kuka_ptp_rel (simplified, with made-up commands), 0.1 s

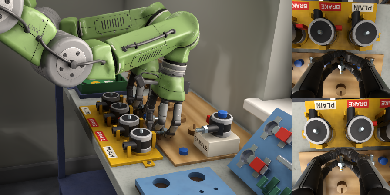R joints -16 -13 50 64 126 143 51, 422 -88 22, -17 0 -99, 1 100 0, 0, tips 18 -7 146, 18 5 147, -18 14 146, -18 -16 147. L joints -18 -9 44 67 125 146 50, 423 74 22, -18 0 -98, 0 100 0, 0, tips 18 7 146, 18 -7 146, -18 -14 147, -18 16 147. Torso joints 724. Base. Camera 60 -878 442, 35 86 -36, 93 -36 5

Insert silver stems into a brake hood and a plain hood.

R: PTP_REL {A1 0.01, A2 -1.37, A3 3.08, A4 -0.46, A5 -2.20, A6 2.77, A7 -2.17}
L: PTP_REL {A1 -0.08, A2 -1.29, A3 3.21, A4 -0.69, A5 -2.41, A6 2.95, A7 -2.29}
